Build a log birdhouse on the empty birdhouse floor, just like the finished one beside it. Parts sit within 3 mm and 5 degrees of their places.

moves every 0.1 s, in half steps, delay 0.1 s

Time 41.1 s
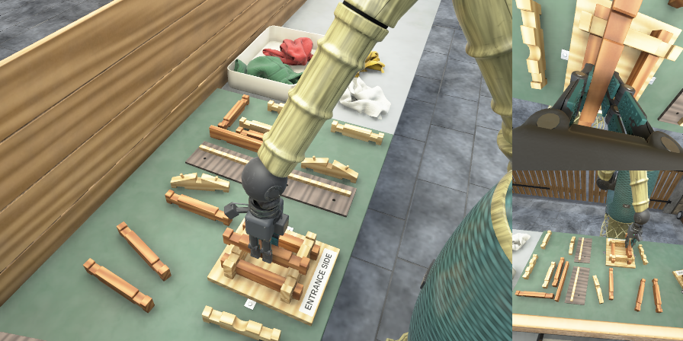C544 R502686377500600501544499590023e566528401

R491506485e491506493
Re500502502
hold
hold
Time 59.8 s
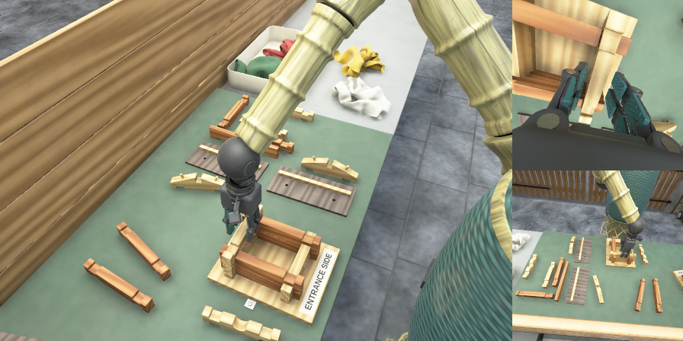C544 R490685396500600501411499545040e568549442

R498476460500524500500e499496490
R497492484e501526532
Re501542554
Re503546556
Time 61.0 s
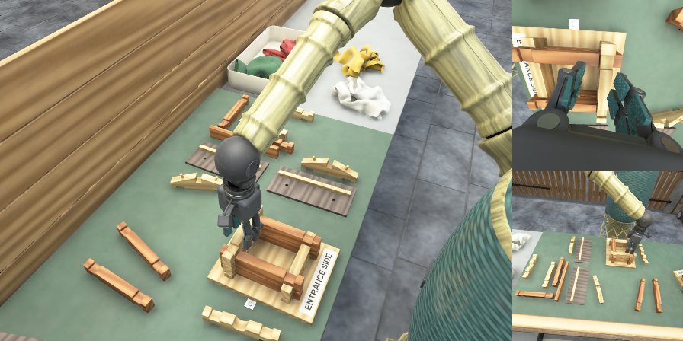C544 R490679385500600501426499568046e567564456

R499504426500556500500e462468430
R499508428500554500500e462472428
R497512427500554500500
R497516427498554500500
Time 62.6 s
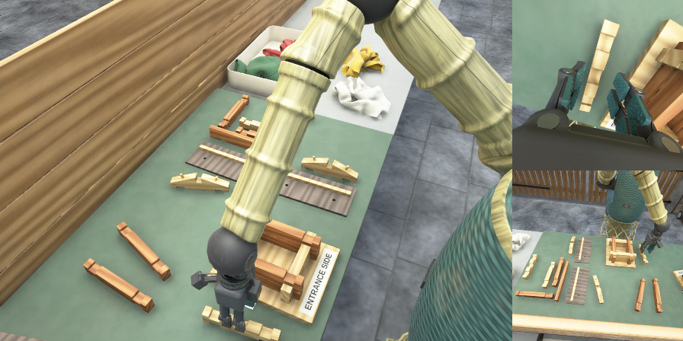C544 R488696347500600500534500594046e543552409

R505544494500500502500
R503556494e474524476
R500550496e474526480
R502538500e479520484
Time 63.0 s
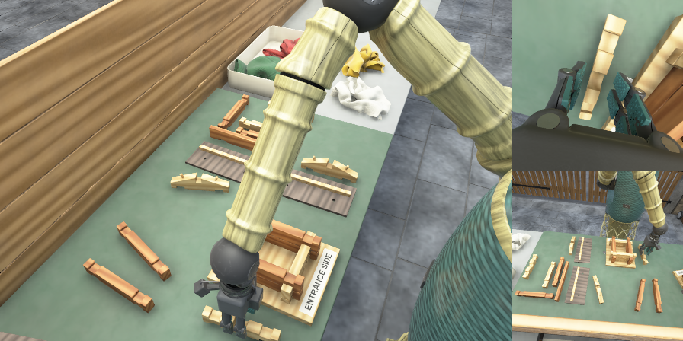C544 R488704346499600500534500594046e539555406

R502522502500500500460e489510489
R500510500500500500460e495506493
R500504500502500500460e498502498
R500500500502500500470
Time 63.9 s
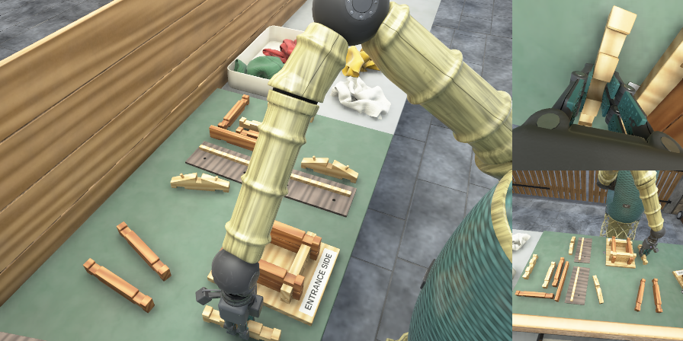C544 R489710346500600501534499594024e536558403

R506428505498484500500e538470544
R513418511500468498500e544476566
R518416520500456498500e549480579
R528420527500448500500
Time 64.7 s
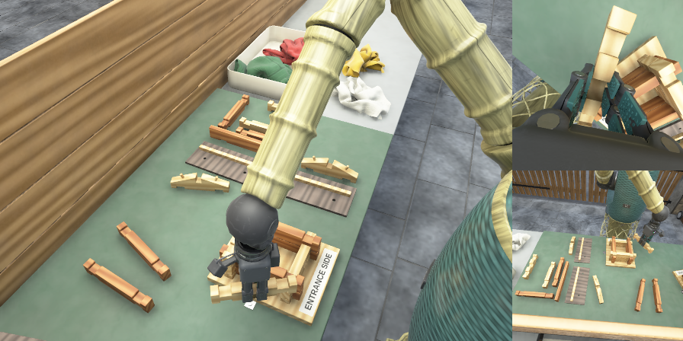C544 R498680354499600501482499598024e556548428

R561470558500446498500e567508584
R561480558500444498500e567512582
R563490560500444498500e565518580
R563500560500446498500e561524576
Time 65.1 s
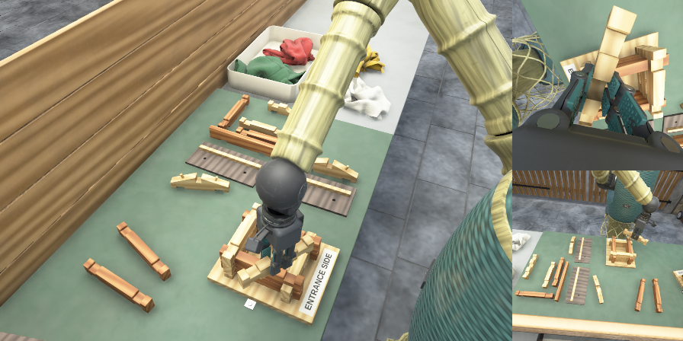C544 R510673366499600500444499583024e571550447

R555518553502448500500e548532565
R545536540502452500500
R526542524500462498500
R511538509500472498500
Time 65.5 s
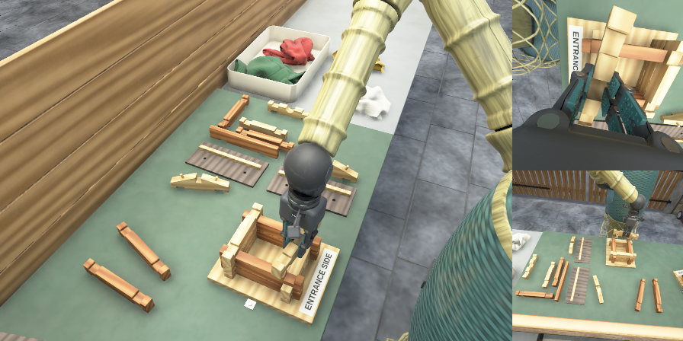C544 R522677378498600500417498556024e582556461

R504522502
R502506500500496500500
hold
R500500498
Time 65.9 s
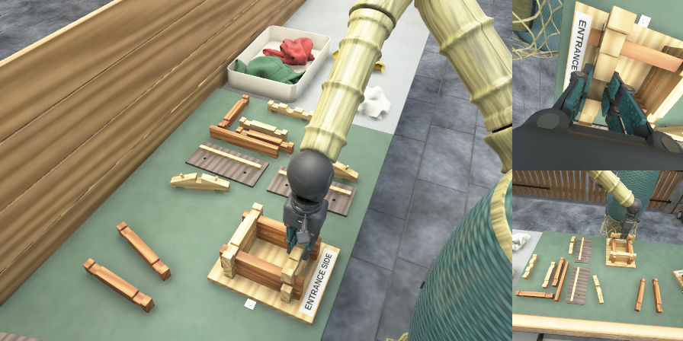C544 R524682379499600500410499544024e580559463

R498504498
R498516500
R500528500e482516500
R502532500e482518500
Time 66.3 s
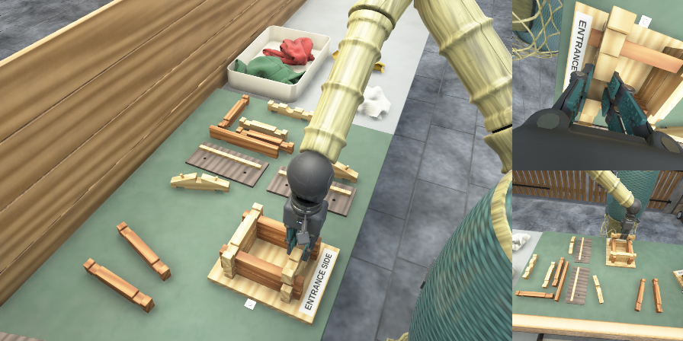C544 R523684379499600500410499544024e579560463

R502528500e484514499
R500522498e486510499
R500518498500500502500e488508499
R498512500
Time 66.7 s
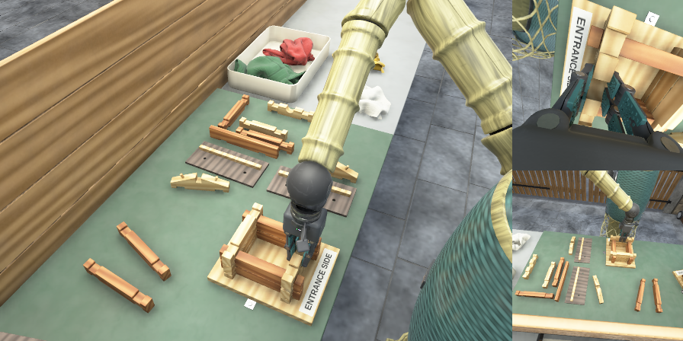C544 R524690379499600500410499544024e576563463

R500506500
hold
R502500498
hold
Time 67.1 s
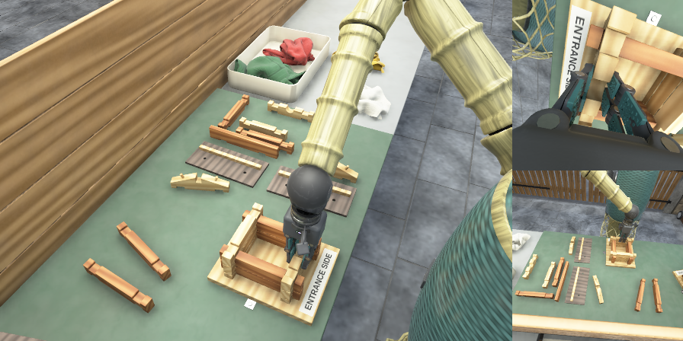C544 R524692379499600500410499544024e575564463

R502500500500500500500
R500500500
R500500500500500500516
hold
hold
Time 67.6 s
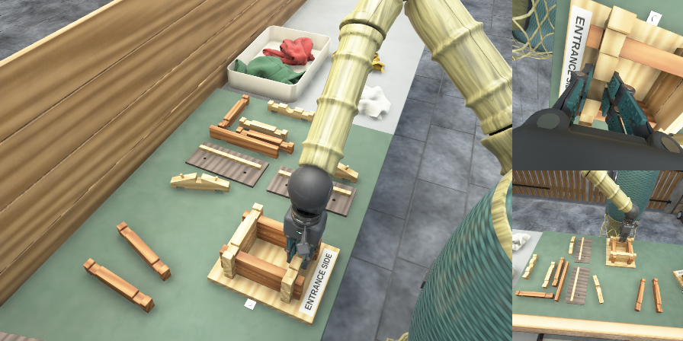C544 R524692379499600500410499544027e575564463

hold
R500494500
R498468500
R492442499500502500500e532476503
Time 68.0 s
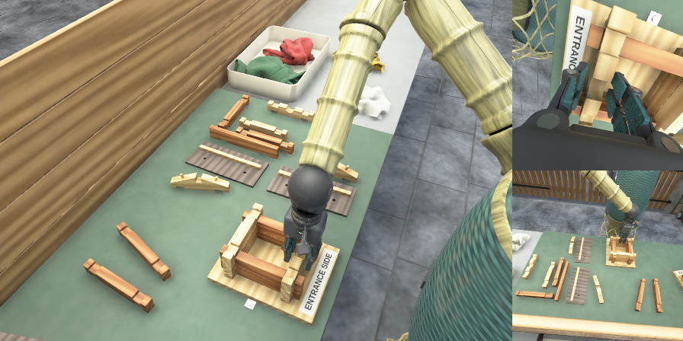C544 R524691379499600500410499544040e575564463

R466436497500510500500e518478496
R434448494500520500506e492484481
R408468494500532498500e467492469
R396486493500540498500e449500461
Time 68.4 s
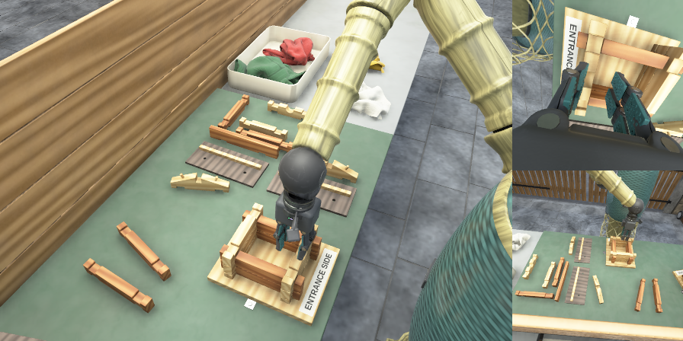C544 R517679379498600500414498551040e578559461

R396496493500544500500e443504459
R396502493500546502500e442506457
R394506494500546502500e440510454
R392510494502546502500e438514452
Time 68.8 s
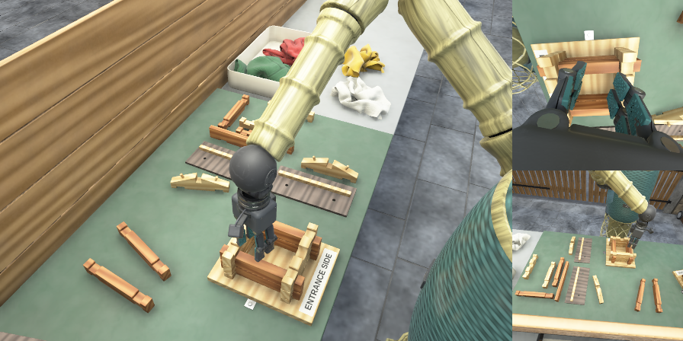C544 R495677378500600500434500575046e566560453

R396514495502544500500e440518452
R396514495500544502500e440522450
R396514495500546502500e442524451
R396516495502546502500e440526448
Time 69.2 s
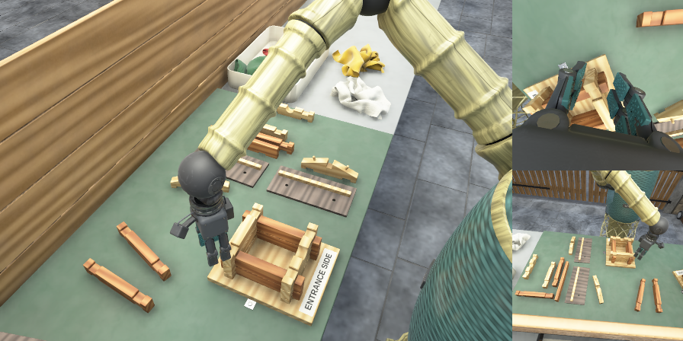C544 R472680376500600500463500593046e553564442

R396518493502546502500e441530446
R394520492500546502500e441536444
R396520495500544502500e443540443
R396522495502544502500e443546443
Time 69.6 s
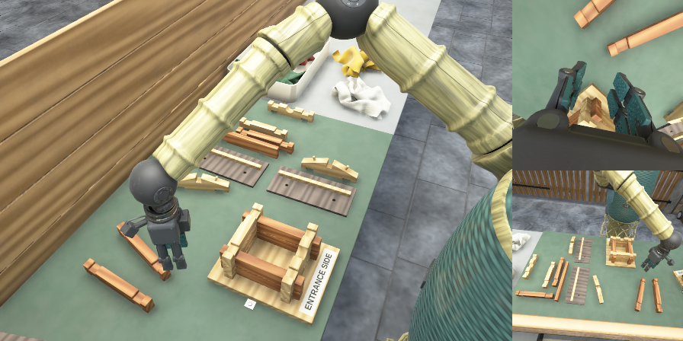C544 R449683375501600500497500600046e540571431

R396524495502546502500e443552441
R398528493502546502500e445558439
R406532494500544502500
R416534496500540502500
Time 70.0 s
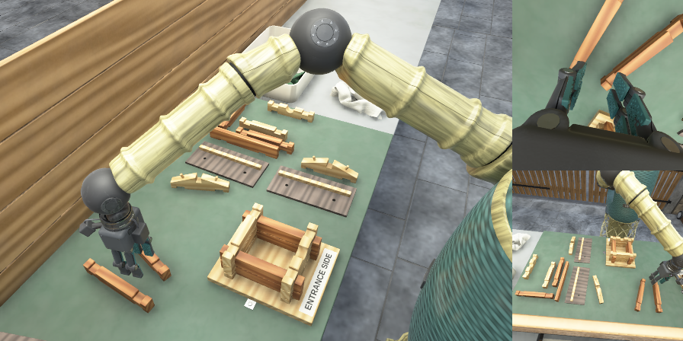C544 R427688374501600500530500595046e528582418

R436534498502532504500
R460534498502522502500
R482522498502512502500
hold
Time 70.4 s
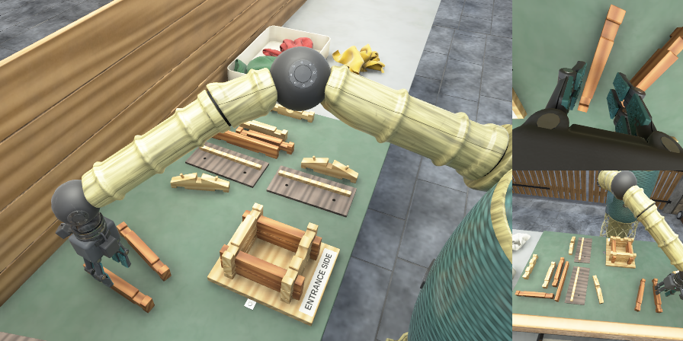C544 R413695373501600499552500586046e519594408

hold
R502500500
hold
hold
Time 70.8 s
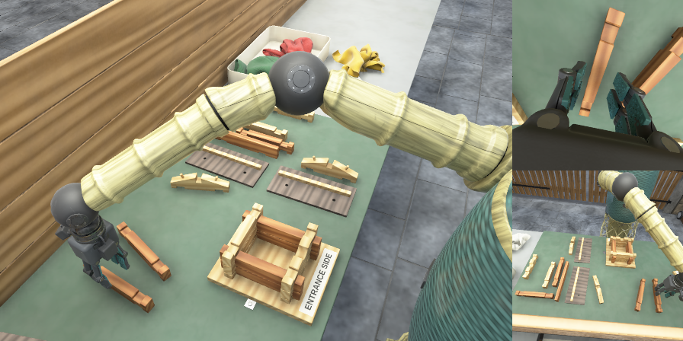C544 R413696373500600500553500585046e519595408

R502522498
R502544496500502502500
R503558494e492532503
R502554498
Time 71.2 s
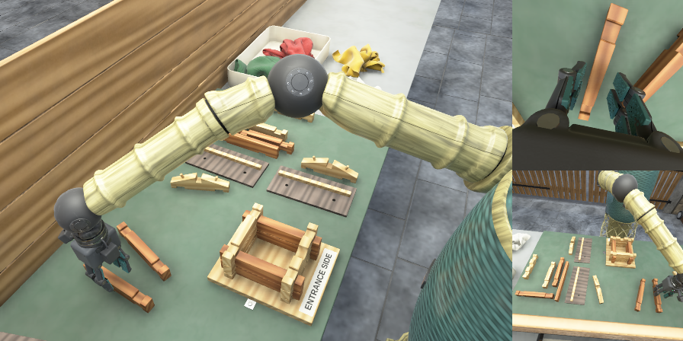C544 R413701372500600500554500584046e518597407

R500538500
R500522500
R500508500
hold
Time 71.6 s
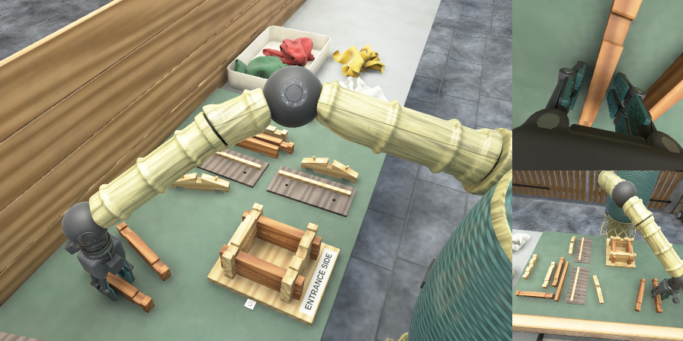C544 R413710372499600500554500584046e517602407

R500500500500500500460
R500500500500500500460
R500500500500500500460
R502498500500500500477
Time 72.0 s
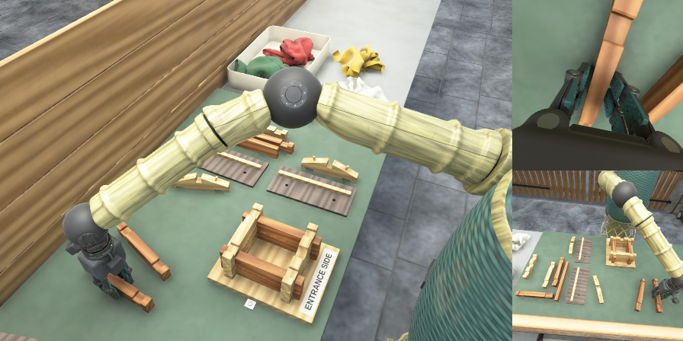C544 R413710372499600500554500584023e517603407

R502494500
R502472500
R504448498
R518422500500498500500e521444516
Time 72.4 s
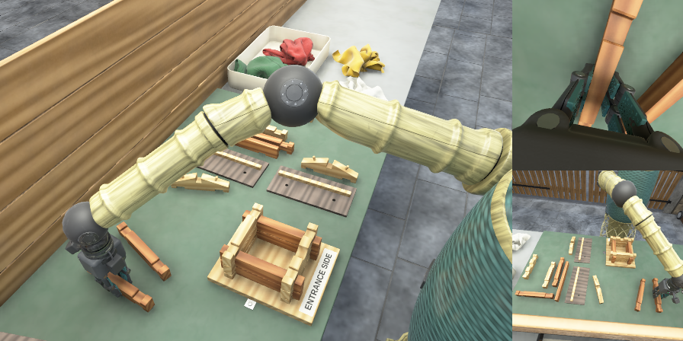C544 R413708372499600500554500584023e517601408

R536412501e532428527
R556412503498498500500e543414534
R576426503498496498500e551410537
R592440502500496498500e557412541
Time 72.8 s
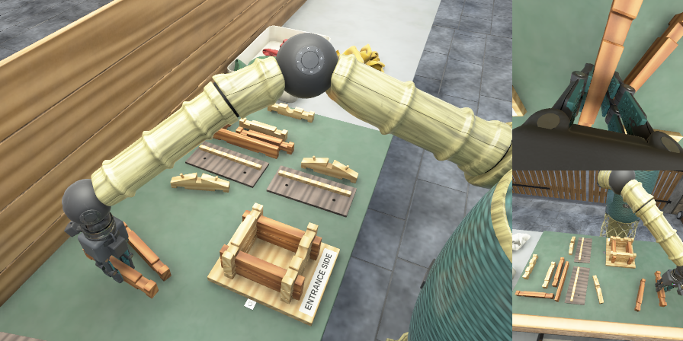C544 R420691372499600500553501585023e524585412

R600454501500496498500e559420541
R604466501e561428540
R608476504498498498500e559434535
R610484504500496498500e559438533
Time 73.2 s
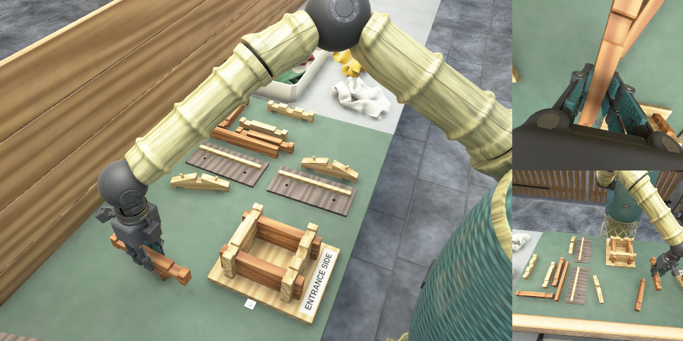C544 R441680373498600500550501586023e537567421

R610488502500496498500e558444529
R612492502500496496500e558448527
R612494504e558452525
R610494504500496498500e560454524
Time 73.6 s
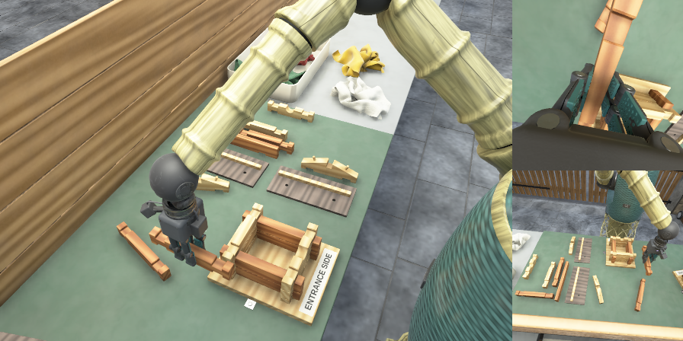C544 R464678373499600500548500588023e550554427

R608494502
R606496502498496498500
R598500503e551468517
R578504503500498498500e537478513
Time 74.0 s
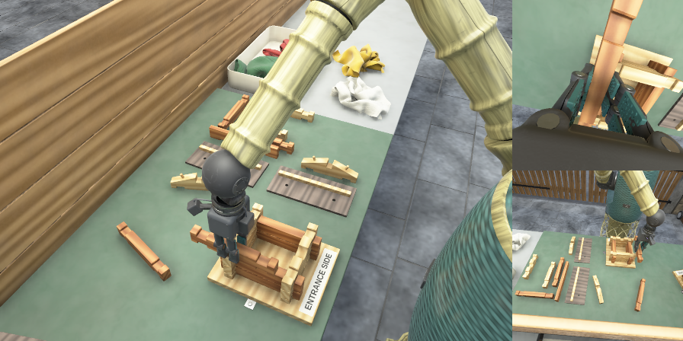C544 R487676374499600500546501589023e563544430

R556508503500498498500
R530508499
R510502499
hold
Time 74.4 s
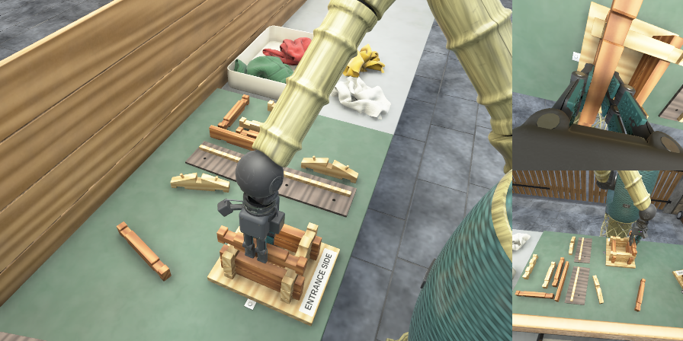C544 R500678374499600500544500590023e569540432

hold
R498518500
R498534500
R498536500
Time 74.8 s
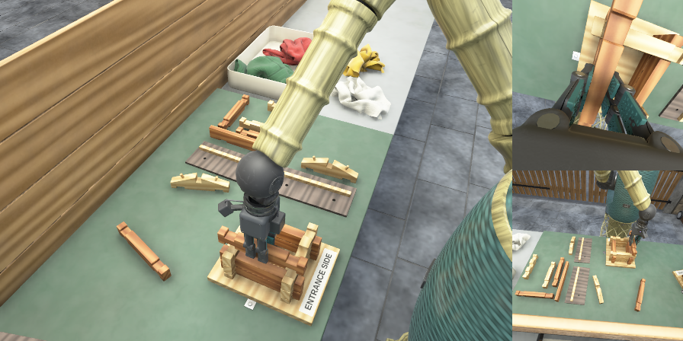C544 R500679374500600500544500590023e568541432

R500528500
R502522500502502502500
R500516500e488506495
R498512498500500500500e492508501
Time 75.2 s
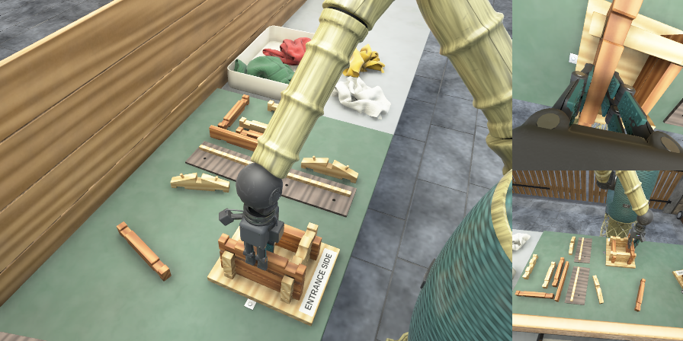C544 R500686375499600500545500589023e564542429

R500508500500500500516e496506502
R500504500500500500500e498502500
hold
hold
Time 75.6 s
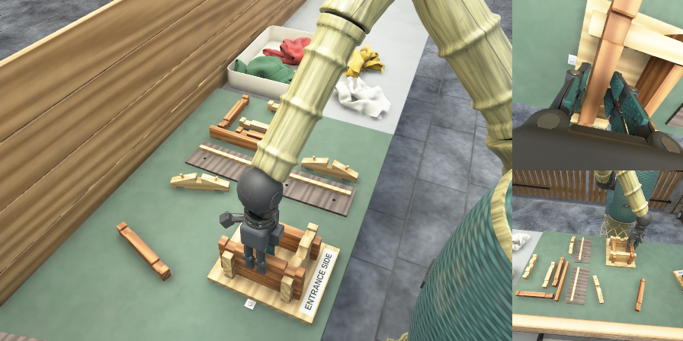C544 R500688375499600500545500589040e563543430

R500494500
R502468500
R496442500
R471434507500502500500e528490519
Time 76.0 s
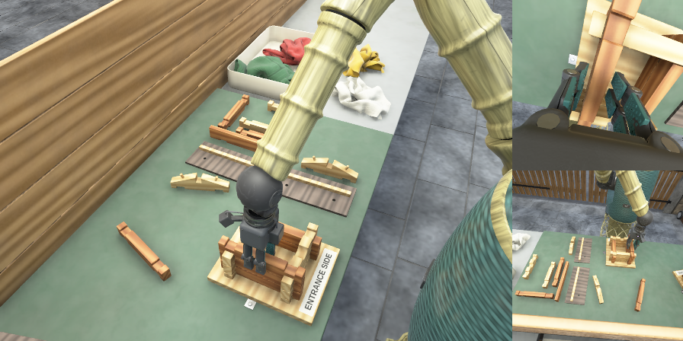C544 R500685375499600500545500589039e564542430

R442442517500504500506e510506521
R417466525500508500500e487520513
R405486528500510500500e465530505
R403500527500512498500e456538500
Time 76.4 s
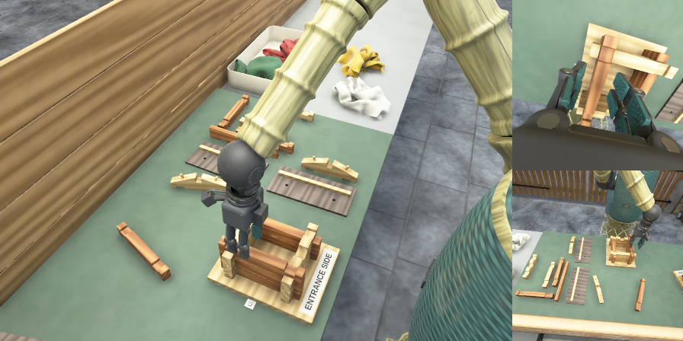C544 R489673378499600501548500588045e567542433

R401506529500512500500e450540495
R401512529500510500500e449544491
R403516529500510502500e449546489
R403520527500512502500e447550489
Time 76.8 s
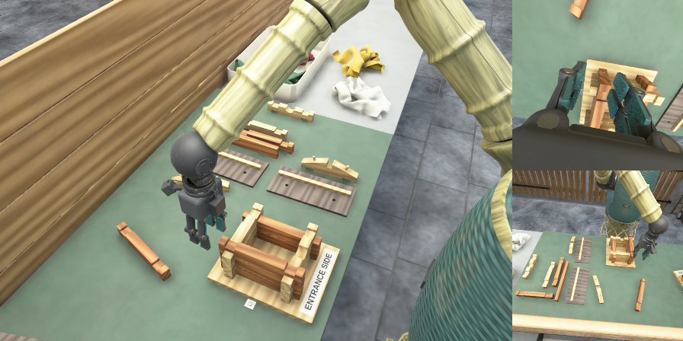C544 R468674384501600500555500584045e557551433

R405520528502512502500e447552487
R403524527502512502500
R403530527502510502500
R405536528500510502500e443568481
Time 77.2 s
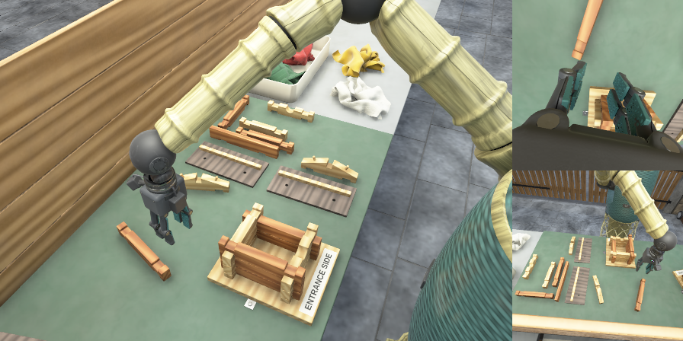C544 R448678390501600500562500578045e545563430

R411542526500512502500e445574483
R424552523502512502500e449572481
R438556518502508502500
R461554511502506502500
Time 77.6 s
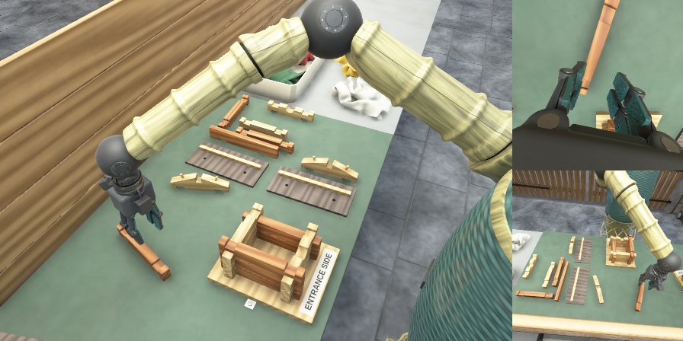C544 R429687396501600500568500573045e533578426

R479546506502506502500
R494528501
hold
hold
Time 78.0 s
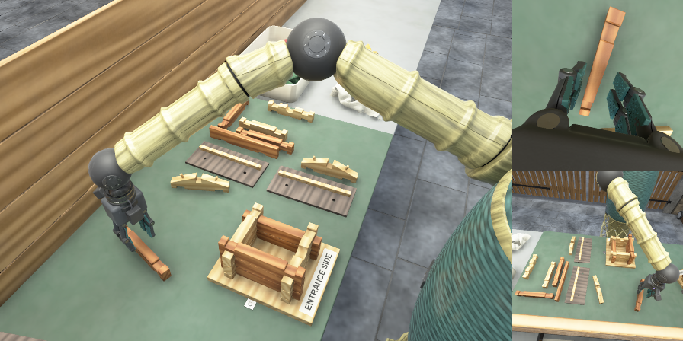C544 R423696398500600500571500570045e528587424

R500500500
R500504500
R500522498
R502542496500502500500
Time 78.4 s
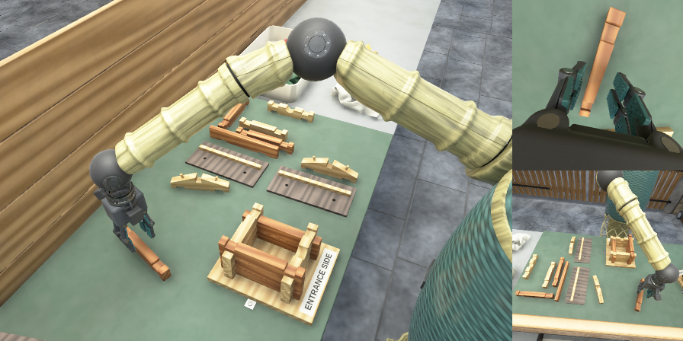C544 R423696398500600500571500570045e528587424

R502554496
R500552500e490530501
R500538500e492524501
R500524500e498514502
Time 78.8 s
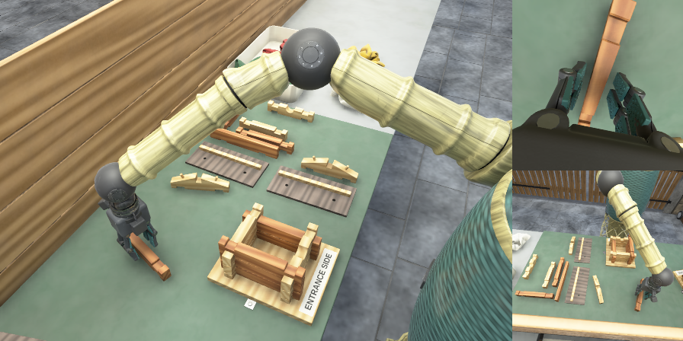C544 R423707397500600500572500570045e526592423

R500508498502500502500e498506502
R500502498
hold
R500500500500500500460
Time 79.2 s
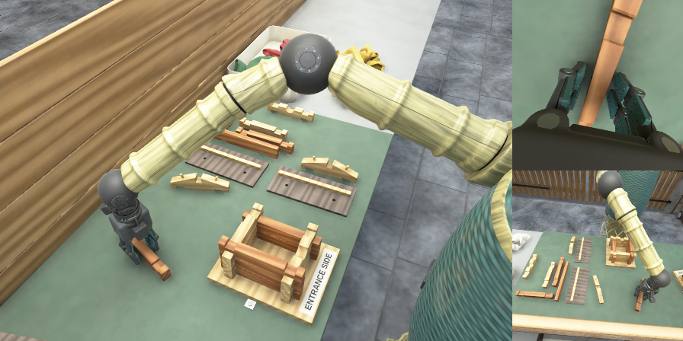C544 R423710397499600501572500570045e525594424

R500500500500500500460
R500500500500500500460
R500500500500500500475
R500494500
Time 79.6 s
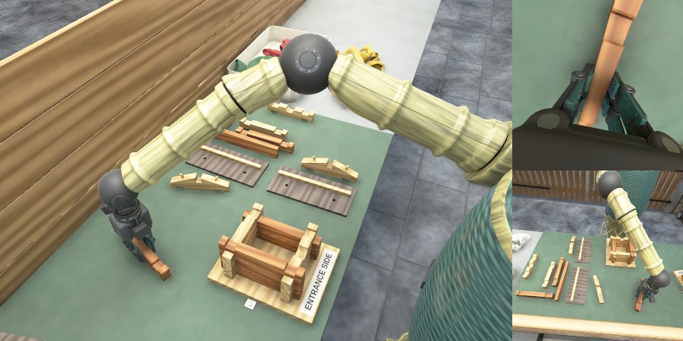C544 R423710397499600501572500570023e525594424

R500474498
R502448498
R512420501500498500500
R524404502500496500500
